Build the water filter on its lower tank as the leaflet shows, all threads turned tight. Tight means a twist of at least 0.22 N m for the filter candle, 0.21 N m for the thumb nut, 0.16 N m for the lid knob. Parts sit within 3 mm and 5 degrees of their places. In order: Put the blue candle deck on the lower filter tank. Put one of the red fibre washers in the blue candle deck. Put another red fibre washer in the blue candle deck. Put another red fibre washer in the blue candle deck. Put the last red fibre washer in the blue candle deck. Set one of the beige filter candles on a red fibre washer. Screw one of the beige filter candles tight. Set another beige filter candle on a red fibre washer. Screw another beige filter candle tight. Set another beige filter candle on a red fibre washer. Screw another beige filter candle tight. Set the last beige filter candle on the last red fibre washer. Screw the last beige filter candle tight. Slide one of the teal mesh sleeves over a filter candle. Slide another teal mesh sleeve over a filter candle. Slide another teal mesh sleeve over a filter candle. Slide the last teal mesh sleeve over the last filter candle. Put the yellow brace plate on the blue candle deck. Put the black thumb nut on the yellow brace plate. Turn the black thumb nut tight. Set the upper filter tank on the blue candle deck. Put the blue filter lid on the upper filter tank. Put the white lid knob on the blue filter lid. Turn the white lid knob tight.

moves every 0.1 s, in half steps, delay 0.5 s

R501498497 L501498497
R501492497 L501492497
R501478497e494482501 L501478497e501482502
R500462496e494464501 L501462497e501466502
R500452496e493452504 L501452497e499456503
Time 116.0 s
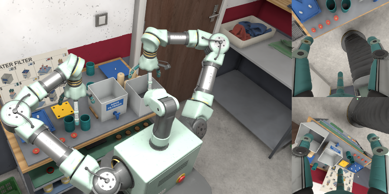C542 R525715513500600500424500435142t500418647i571541647m429541647e595657513 L450728472500600500576500565142t500582647i571459647m429459647e414682413

R500460496e494460506 L500460496e499462503
R501476497 L500478496
hold
L501498497
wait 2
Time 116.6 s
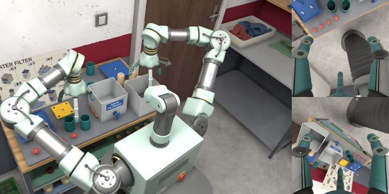C542 R525709513500600500424500435142t500418647i571541647m429541647e595652512 L450722472500600500576500565142t500582647i571459647m429459647e414676413

hold
hold
B505496498
B513488495
B523478492
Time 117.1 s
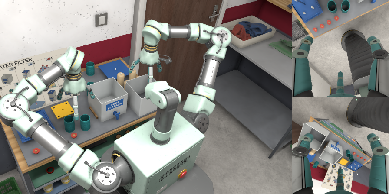C542 R525707513500600500424500435142t500418647i571541647m429541647e595650513 L450720472500600500576500565142t500582647i571459647m429459647e414674413

B532469489
B539462486
B543458484
B545456483
B545457484
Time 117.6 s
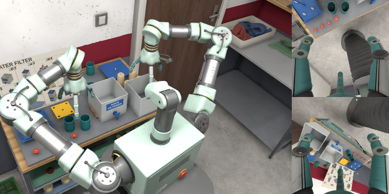C542 R525706514500600501424500435142t500418647i571541647m429541647e596649515 L450719474500600501576500564142t500582647i571459647m429459647e414673417

B541460485
B536465487
B529472489
B520481493
B510491496
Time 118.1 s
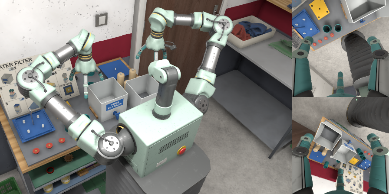C542 R533707546500600499420500440142t500418647i571541647m429541647e604650541 L456720509500600499580500560142t500582647i571459647m429459647e417674452

hold
hold
hold
hold
hold
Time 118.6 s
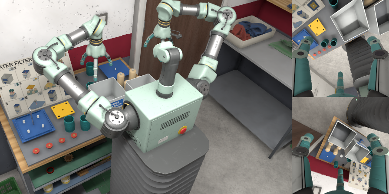C542 R542707569500600499418500443142t500418647i571541647m429541647e612649561 L463720536500600499582500557142t500582647i571459647m429459647e421673480

hold
hold
hold
hold
hold
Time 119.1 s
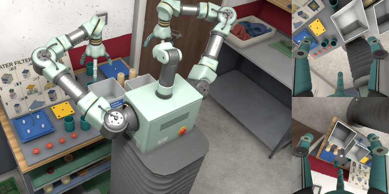C542 R542706569500600500418500443142t500418647i571541647m429541647e612649562 L463719535500600500582500557142t500582647i571459647m429459647e421673482

hold
hold
hold
R502498499
R504496500501498502500
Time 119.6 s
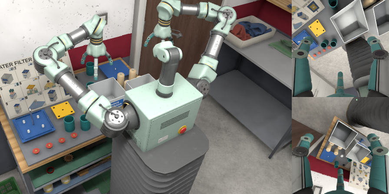C542 R542707570500600500418500443142t500418647i571541647m429541647e612649562 L463720537500600500582500557142t500582647i571459647m429459647e421673482

R508494502502498503500
R513494506501496506500e516500492
R516494511502496508500e520498487
R518492515502494508500e525500487
R521492515504494510500e529504487
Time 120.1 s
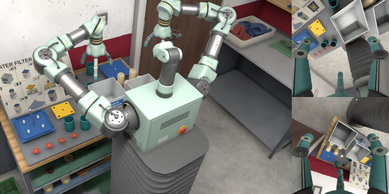C542 R542707570500600500418500443142t500418647i571541647m429541647e612649562 L463720537500600500582500557142t500582647i571459647m429459647e421673482

R525492518505492511500e536506485
R529494520506492513500e541508482
R530494522507490515500e544512480
R532494522506488517500e548516478
R533496524507486519500e552520478
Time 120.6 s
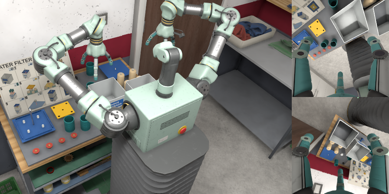C542 R545706573495600501419497441142t500418647i571541647m429541647e617650560 L463719537500600500582500557142t500582647i571459647m429459647e421673482

R535496523508484521500e554524477
R533500524511484522500e554530477
R533502524512482523500e554536477
R531504523513480525500e555542478
R529506524514478527500e554548481
